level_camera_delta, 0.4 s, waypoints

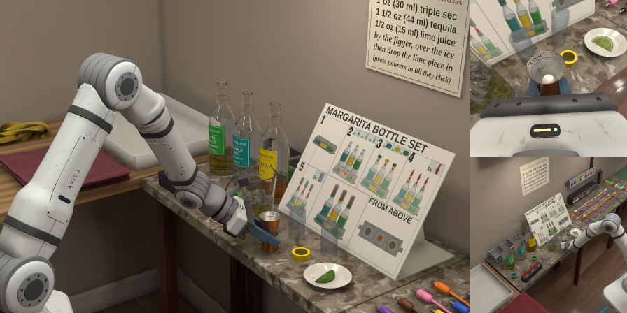R 85 837 1531, 82 58 6, 7 0 -100, 30. Base. Camera 865, 0 38 92, 100 0 0

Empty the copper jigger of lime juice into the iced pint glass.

R500500500500500500520
